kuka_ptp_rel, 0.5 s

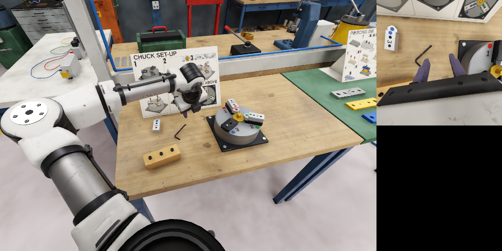R joints -40 103 89 113 -83 -74 -91, 751 -157 121, 36 -11 -92, 22 -95 20, 48. Torso joints 635. Base. Head -14 46. Camera 248 -19 577, 68 -17 -72, -24 -97 0

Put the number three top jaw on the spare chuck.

PTP_REL {A1 -13.32, A2 -2.09, A3 4.10, A4 -0.56, A5 3.03, A6 5.32, A7 34.78}
SET_torso({t1 -0.8})
